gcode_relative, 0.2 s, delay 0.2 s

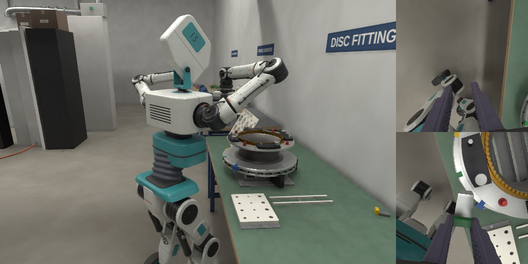R 280 -101 338, 0 0 -100, 42 -91 0, 29. L 281 261 314, 0 0 -100, 87 -49 0, 32. Base. Camera -705 -953 665, 65 71 -28, 73 -68 -1

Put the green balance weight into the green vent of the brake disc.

T1 G91 G1 X-5.8 Y13.1 Z-10.1 A0.0 B0.0 C-5.5 S23.3
